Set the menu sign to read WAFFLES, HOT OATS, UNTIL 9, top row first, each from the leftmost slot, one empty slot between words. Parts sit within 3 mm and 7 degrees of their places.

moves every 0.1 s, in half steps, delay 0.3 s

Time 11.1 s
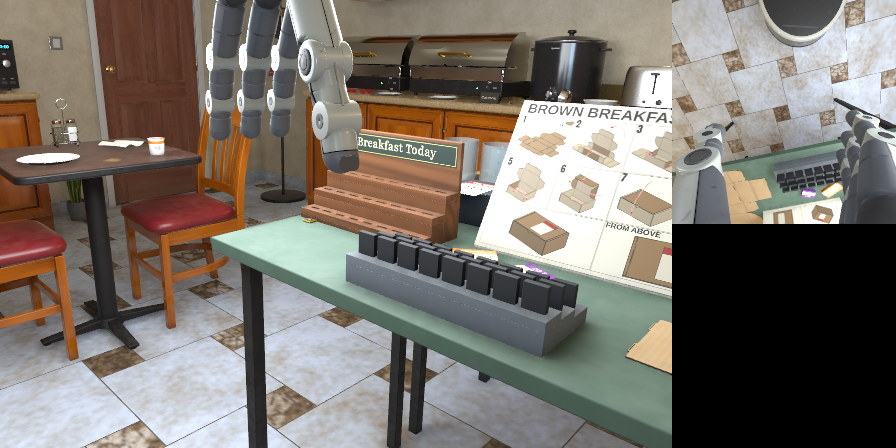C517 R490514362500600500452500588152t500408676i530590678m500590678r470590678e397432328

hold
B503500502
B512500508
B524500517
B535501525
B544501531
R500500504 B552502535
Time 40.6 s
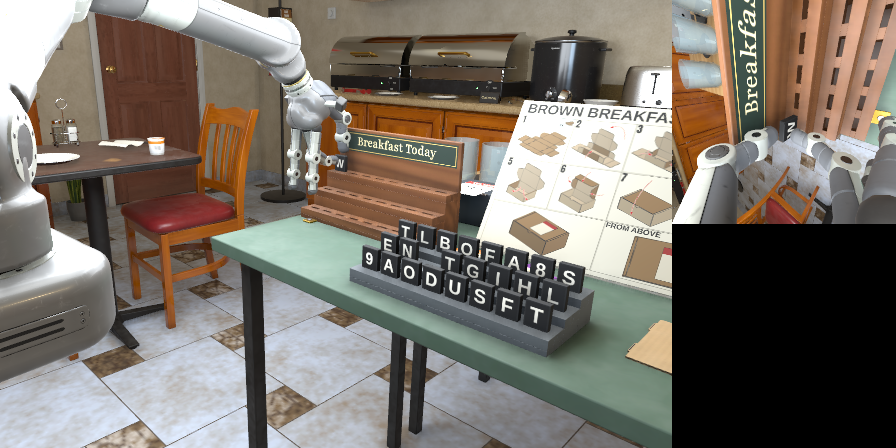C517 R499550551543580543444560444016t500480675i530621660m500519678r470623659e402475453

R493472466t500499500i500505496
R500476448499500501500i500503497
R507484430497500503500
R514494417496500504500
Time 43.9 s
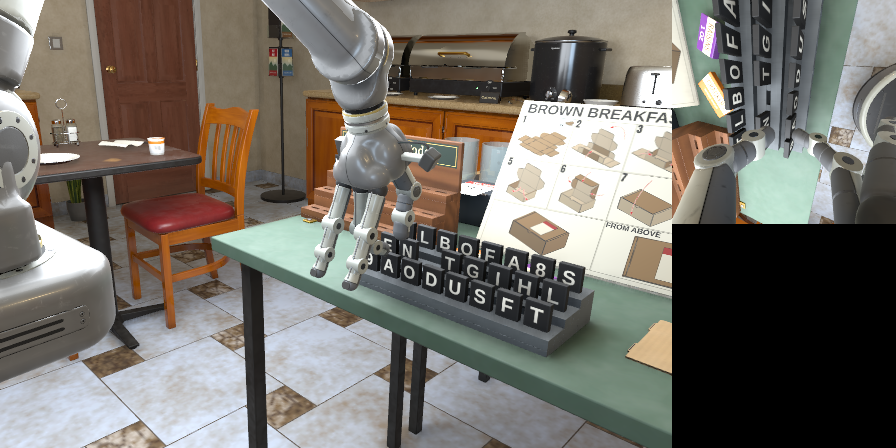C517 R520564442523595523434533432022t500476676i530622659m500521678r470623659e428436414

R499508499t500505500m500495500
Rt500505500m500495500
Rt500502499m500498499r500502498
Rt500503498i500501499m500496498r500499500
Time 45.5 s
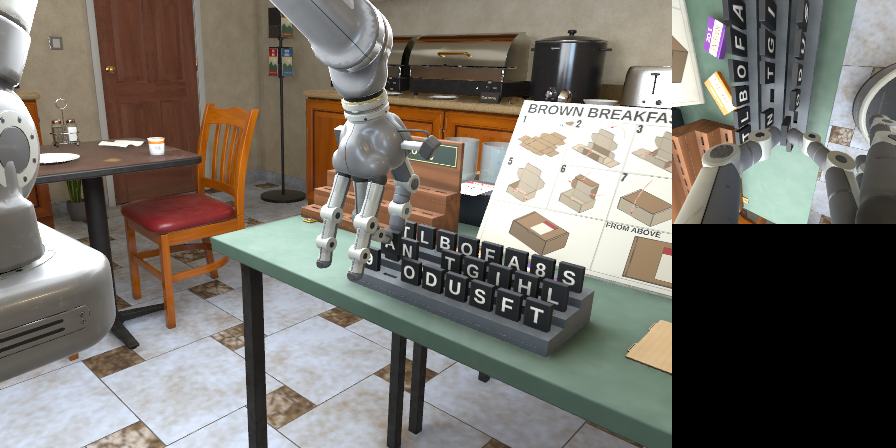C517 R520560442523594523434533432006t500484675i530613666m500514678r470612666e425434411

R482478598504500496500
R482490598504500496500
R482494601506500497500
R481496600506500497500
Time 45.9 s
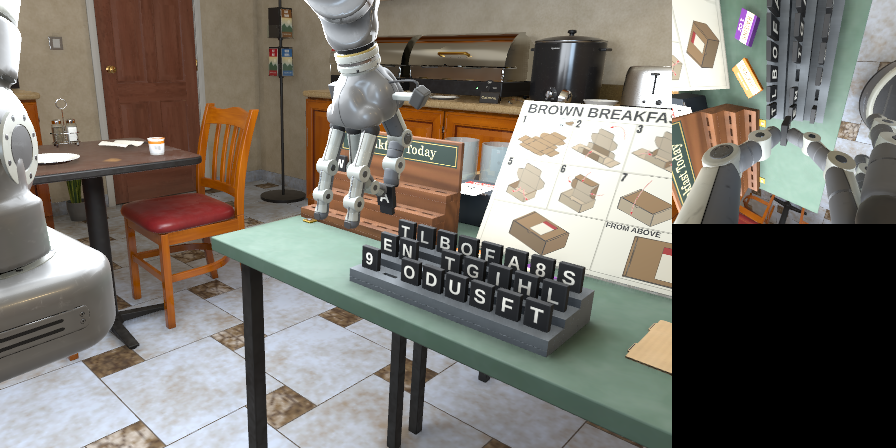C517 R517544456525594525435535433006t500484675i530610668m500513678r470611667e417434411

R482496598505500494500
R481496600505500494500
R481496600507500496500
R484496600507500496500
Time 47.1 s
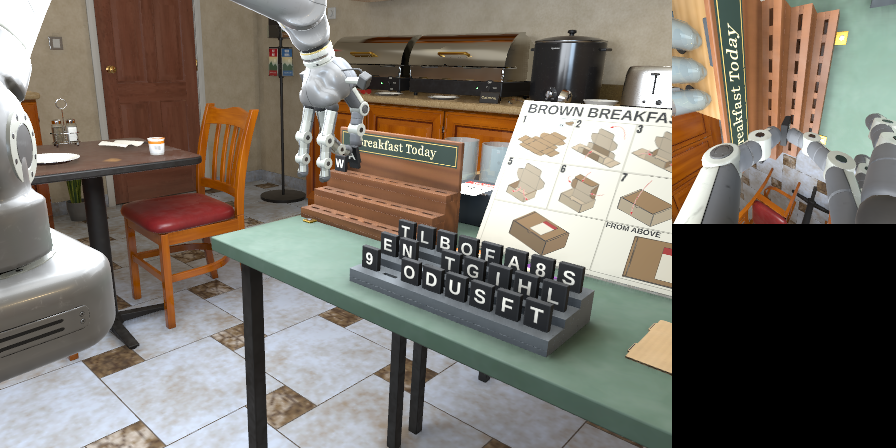C517 R506541521533589533437546437006t500484675i530610668m500514678r470611667e406458442

R510520531
R509512511
R506506503
hold
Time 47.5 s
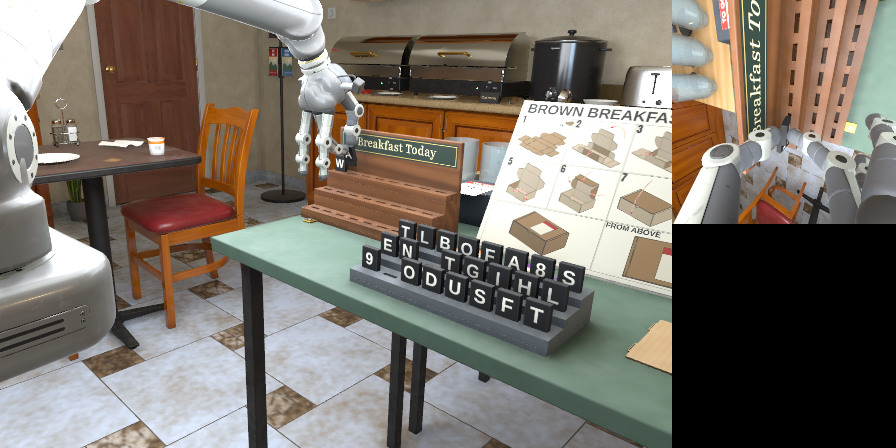C517 R504545542535587534439549438006t500484675i530610668m500514678r470611667e409470451

hold
hold
R500506497499500501500
R500514497496502504500
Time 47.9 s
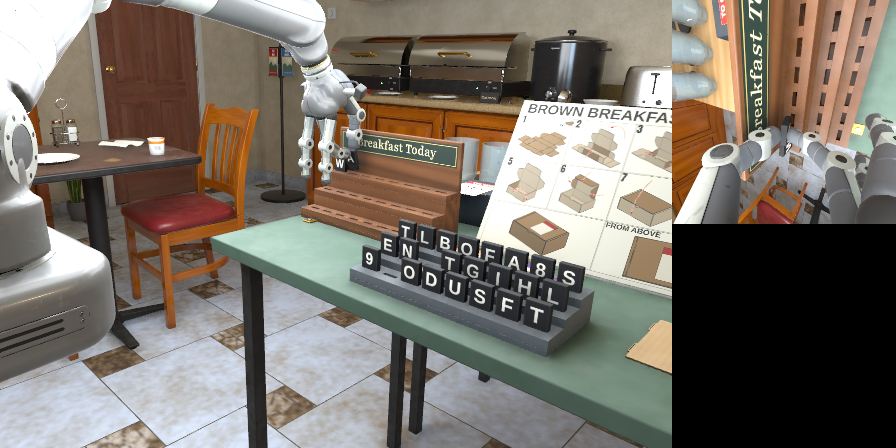C517 R506547543535587535439550438006t500484675i530610668m500514678r470611667e411471452

R501514499
R500508500499500501500
R500504500t500501500m500495498
R501504501501500499500
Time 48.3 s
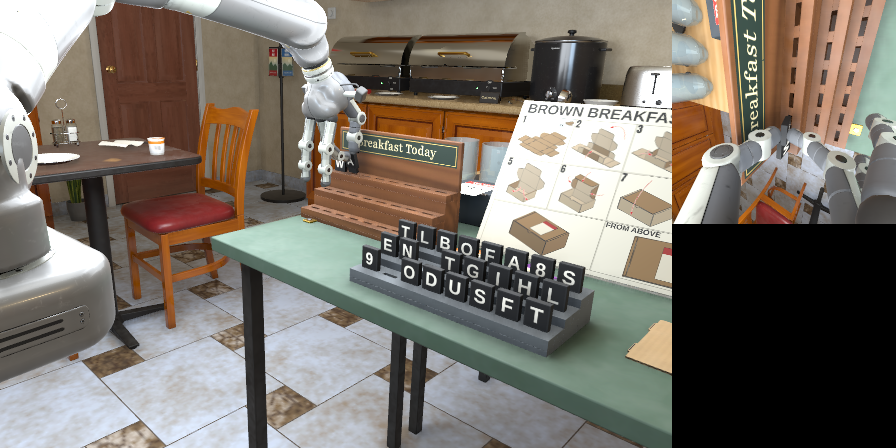C517 R506549543534588533438547438006t500484675i530610668m500513678r470611667e412472452

R504504504508500491500
R504502504515500487500
R501502501512500490500
R500500500504500496500
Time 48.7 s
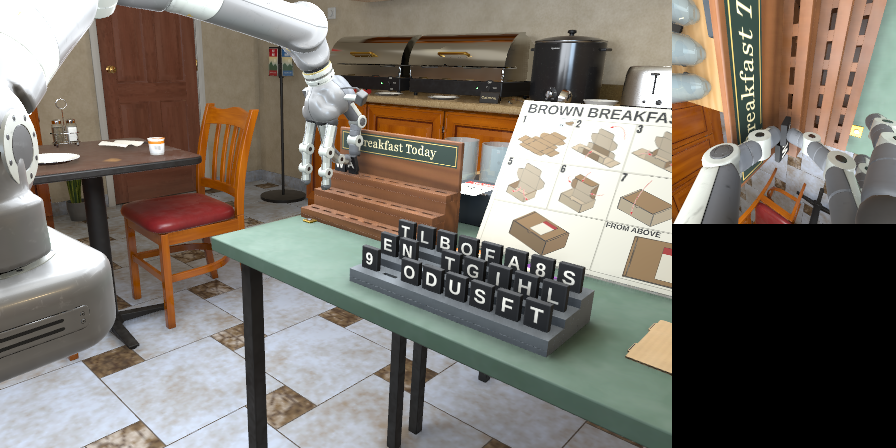C517 R506550543535587534438549438006t500484676i530610668m500513678r470611667e412473453

Rt500503499m500498500
hold
R501500499t500504501i500515489m500499502r500514490
Rt500503501m500498502
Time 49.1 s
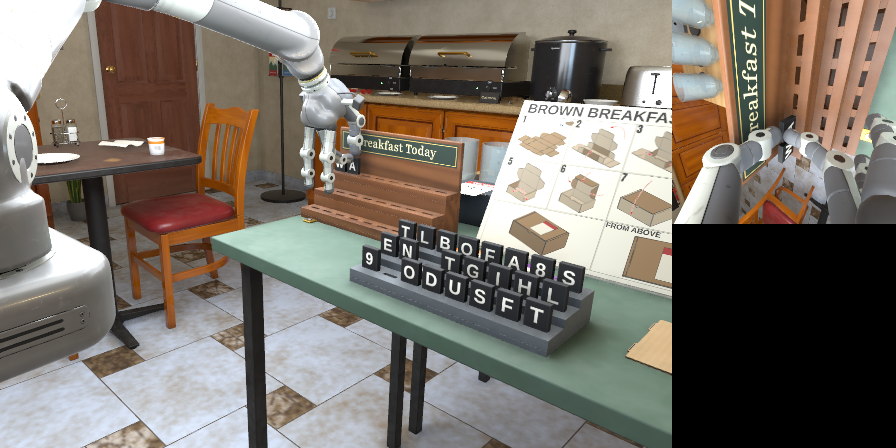C517 R506550544539583540441556442002t500484676i530610668m500509676r470611667e408471451

Rt500504501
Rt500494500m500508500
R500500500503500497500t500489499m500513499r500502498
R500502500505500494500t500489499
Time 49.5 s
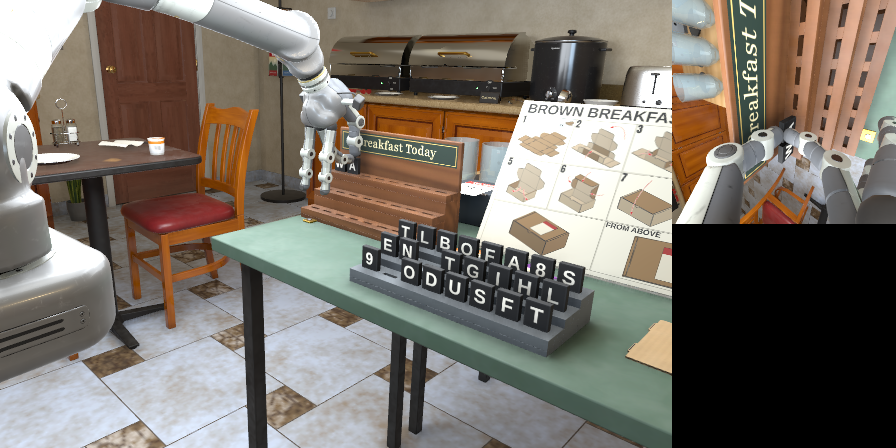C517 R506550544540583540441556442000t500487676i530620661m500509678r470622660e408471451

R500500500505500494500
R500498500504500496500t500496500r500503497
R499494499503500497500t500496501
R496486496t500496501
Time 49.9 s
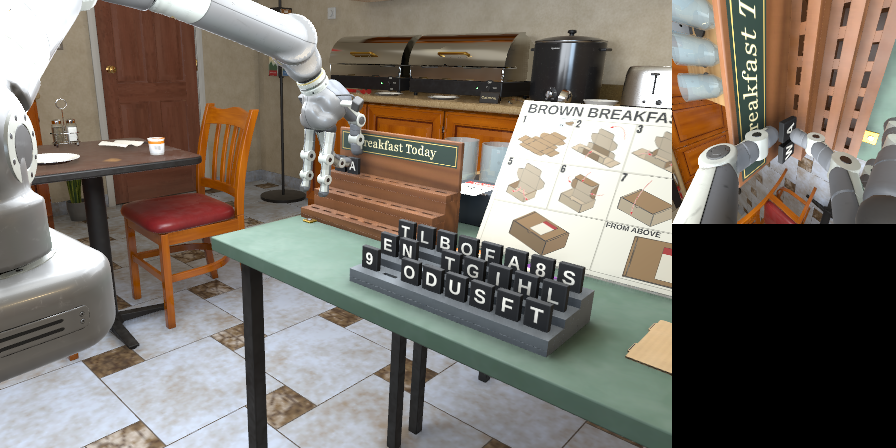C517 R506550544542581542443559443017t500480675i530625657m500520678r470622659e407471451

R494476489t500496501
R495470479t500498500
R503470462t500499500
R515478443497500503500t500501500
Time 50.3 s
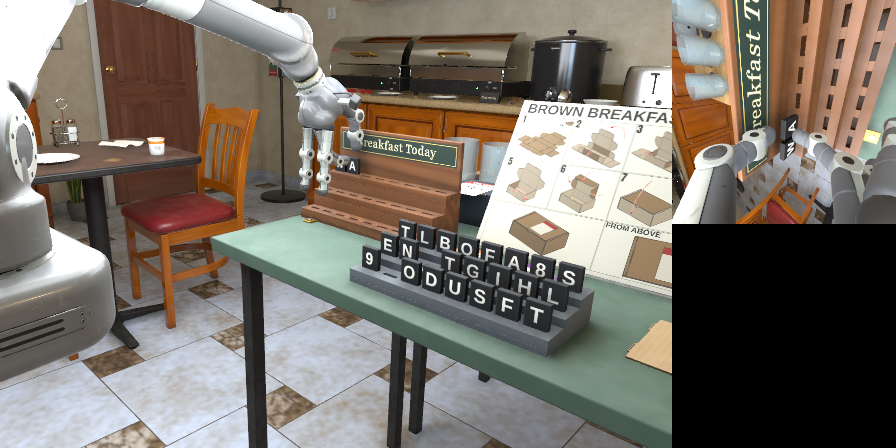C517 R506549544543579543444561444021t500477676i530625657m500522678r470622659e405469450

R529488428496500504500t500501500
R538498418496500504500
R543506409495500506500
R548510405493500507500
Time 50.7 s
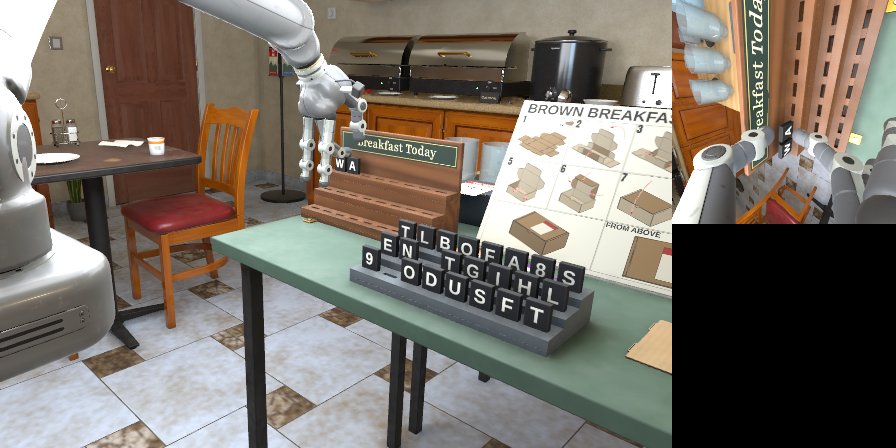C517 R508542533542580543443560443023t500475676i530625657m500522678r470622659e404462445

R550512405493500507500
R550512405492500509500
R549512406490500507500
R550512405490500507500
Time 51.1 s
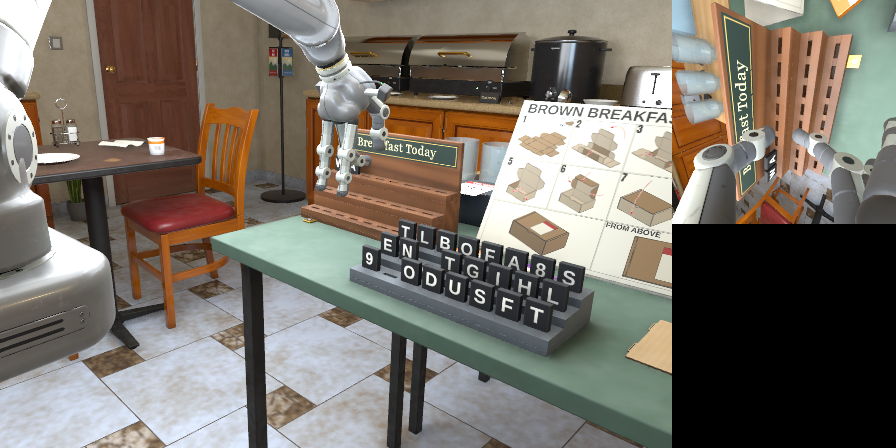C517 R518544513539583540441555441022t500476676i530625657m500522678r470622659e411452437

R550512405492500509500
R552510406492500509500
R550512405492500509500
R550512405492500509500
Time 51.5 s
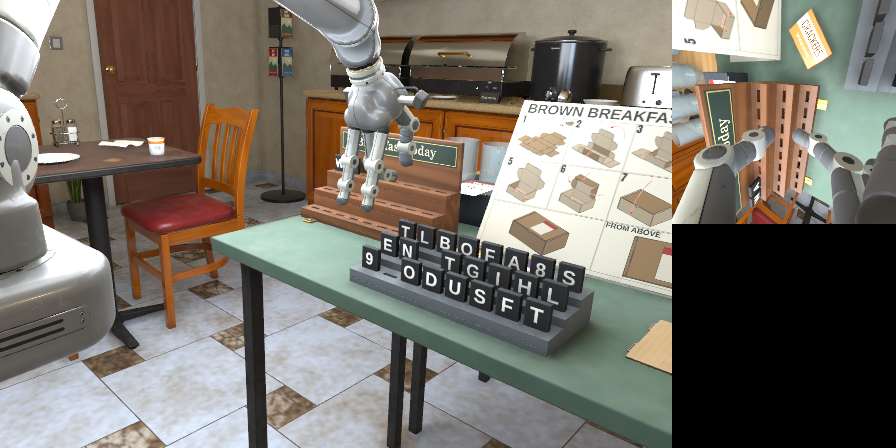C517 R529547491534588534439548437022t500476676i530625657m500522678r470622659e421447431

R550512405492500506500
R549512406492500506500
R548512405493500507500
R549514406495500506500
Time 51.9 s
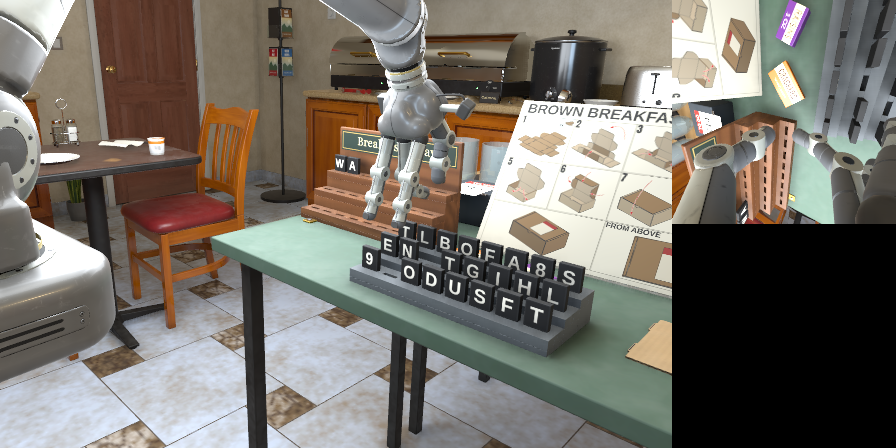C517 R540550470528591529436540435022t500476676i530625657m500522678r470622659e432446427

R549518409496500504500
R541518421496500504500
R528520447
R516520468
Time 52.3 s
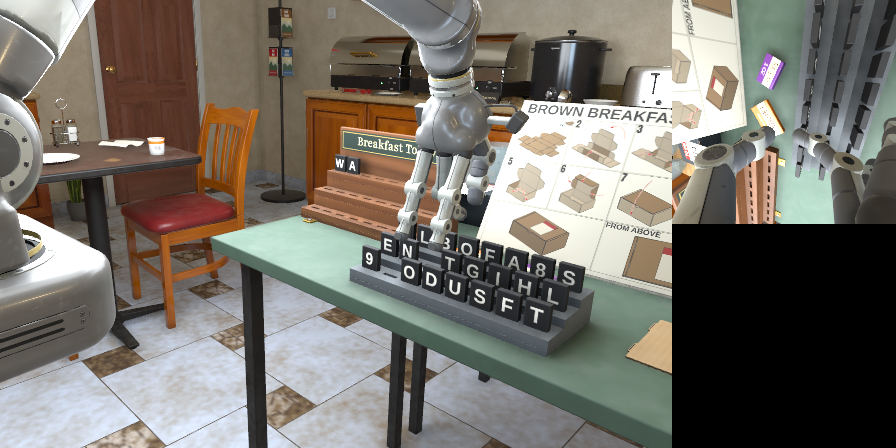C517 R551553448524594525434534433022t500476676i530625657m500522678r470622659e443446423

R505514486
R500506497
R500502500
hold
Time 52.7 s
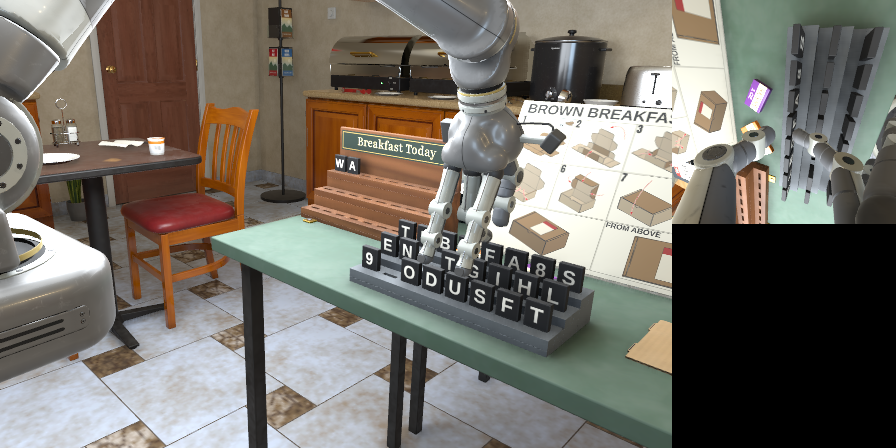C517 R556557438522595524434532432022t500476676i530625657m500522678r470622659e452448421

hold
hold
R500514500t500505500m500496500r500503497
R500528500
R500526500t500505500m500496500
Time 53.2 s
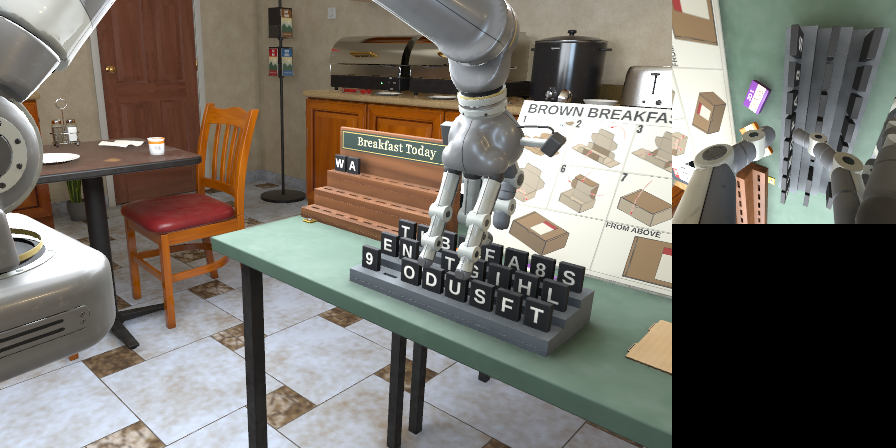C517 R556558438522595524434532432022t500476676i530625657m500522678r470622659e452449421

R500516500t500505500m500495500r500503497
Rt500505500
Rt500505500m500495500
R499500501t500505500m500495500
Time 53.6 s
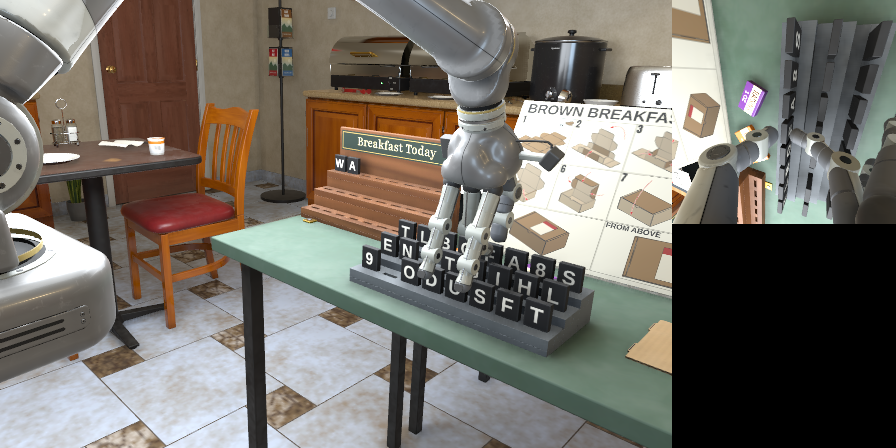C517 R556563438522595523434532432014t500481676i530625657m500518678r470622660e454450422

Rt500501499m500498499
Rt500502499i500496504m500496498r500501499
Ri500493506r500499501
R500500500t500504499m500494498r500498502
R500492500r500498501
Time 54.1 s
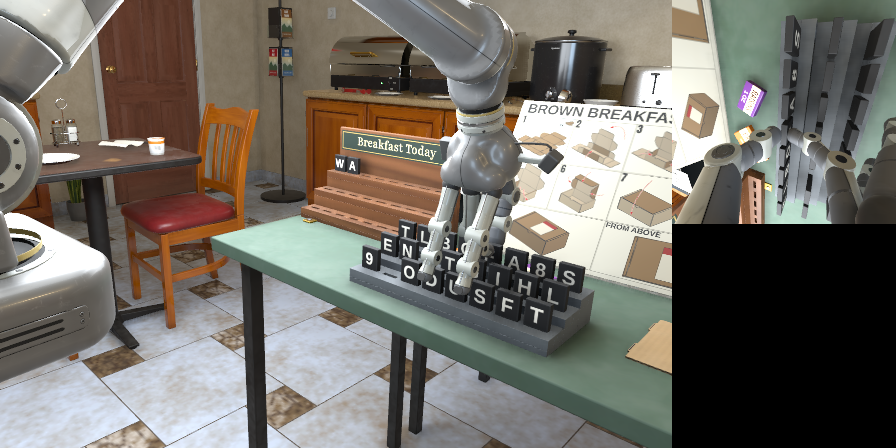C517 R556563438522595523434532432007t500484676i530625657m500514679r470621660e454450422

R500482500i500495504r500498501
R500464500
R501446501i500495503r500495504
R496430510i500498501r500494504
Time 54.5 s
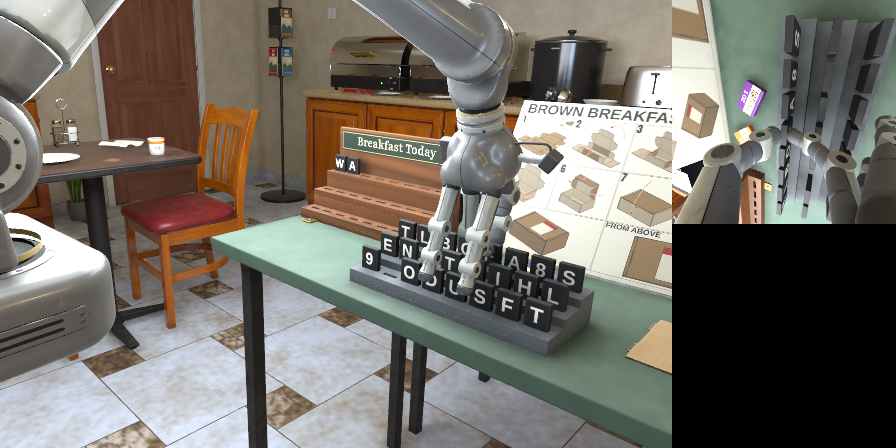C517 R556563438522595523434532432006t500484676i530618662m500514678r470619662e454450422

R489422523501500499500i500498501r500494504
R478430547i500498501r500497502
R467448571501500499500
R461472586503500497500
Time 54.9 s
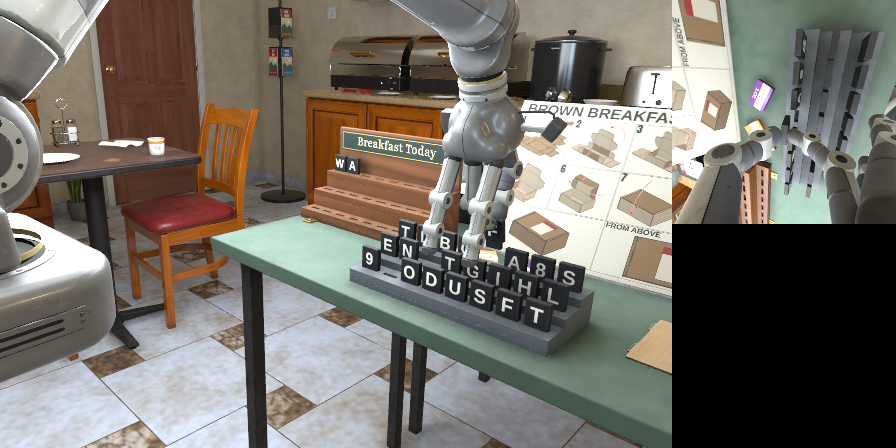C517 R556551439523595524434533432006t500485676i530613666m500514678r470614666e450446419

R458486592504500496500
R455496595504500496500
R454502596504500496500
R455504595504500496500
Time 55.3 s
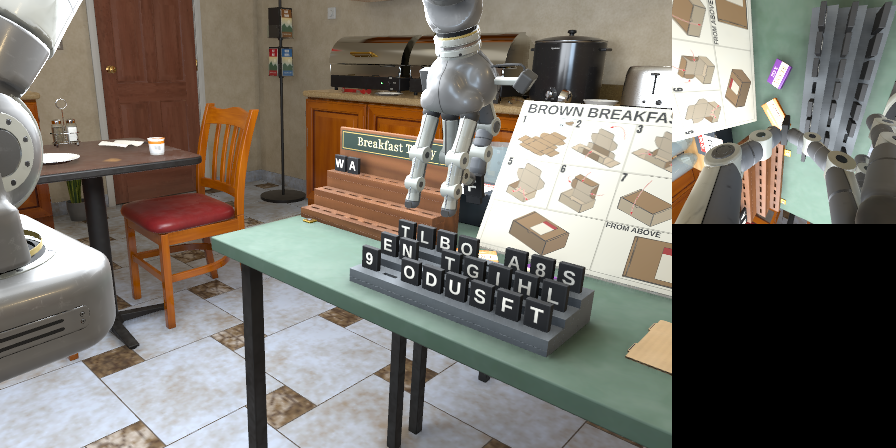C517 R549539453525594525434535433006t500485676i530611667m500514678r470611667e440443420

R457502594504500496500
R457502596504500496500
R454504596505500494500
R455504595505500494500
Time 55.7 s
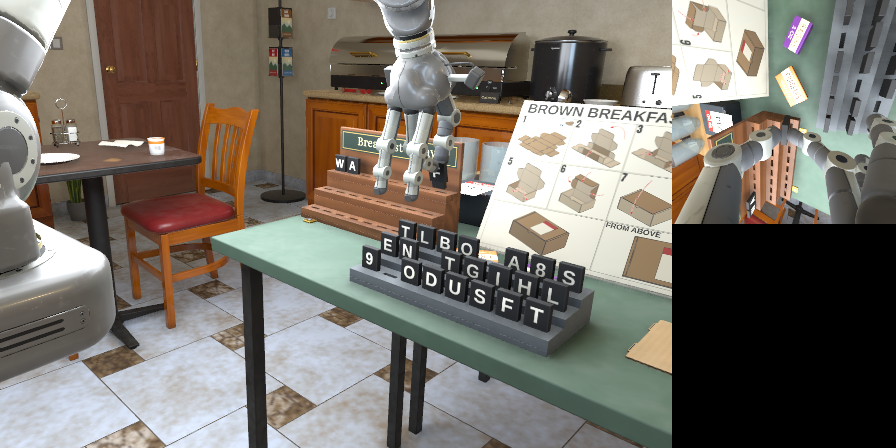C517 R539539474528592528436539434006t500485676i530611667m500514678r470611668e431445426

R455502595506500497500
R455502595506500497500
R455502595505500494500
R455502595505500494500
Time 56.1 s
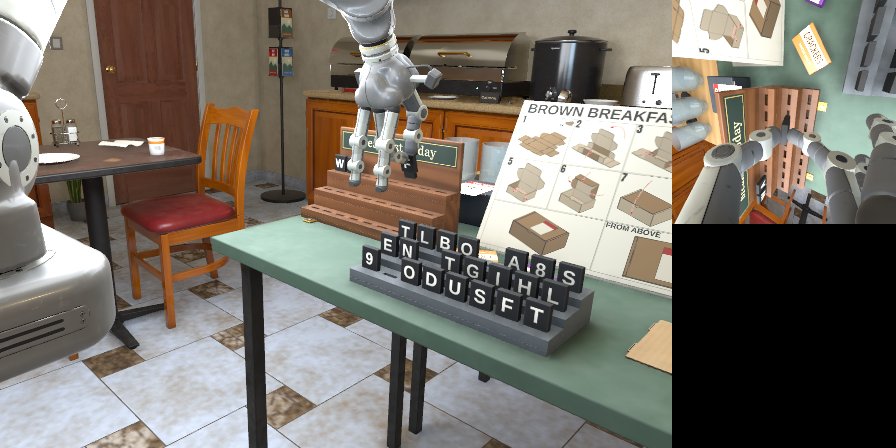C517 R529540496531590531437544436005t500485676i530611667m500514678r470611668e423449433

R458506595
R464514589503500497500
R469520580
R479524557504500498500
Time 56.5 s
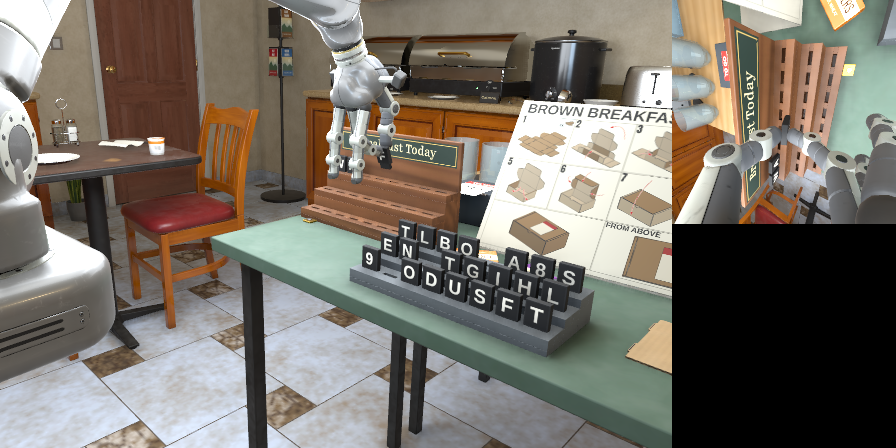C517 R519540518534588534438548438005t500485676i530611667m500514678r470611668e416456441

R494524530
R500516511
R501508501
R500502500
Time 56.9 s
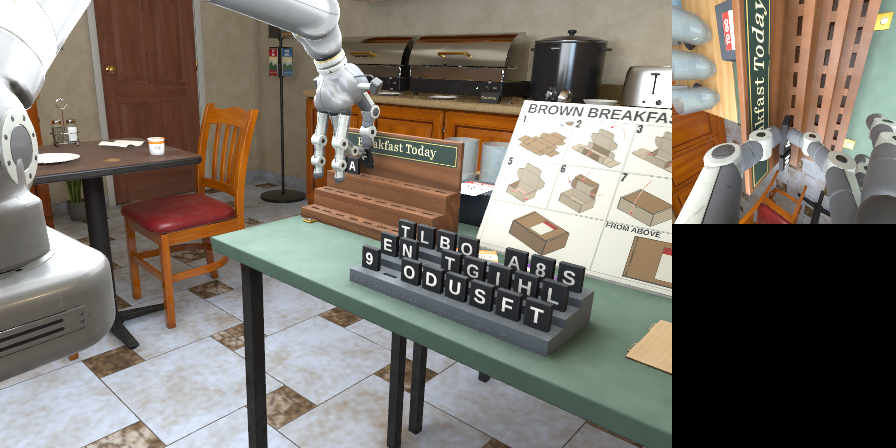C517 R512544535535587534438549439005t500485676i530611667m500514678r470611668e414466449

hold
hold
R499506499496500504500
R498512496493500507500
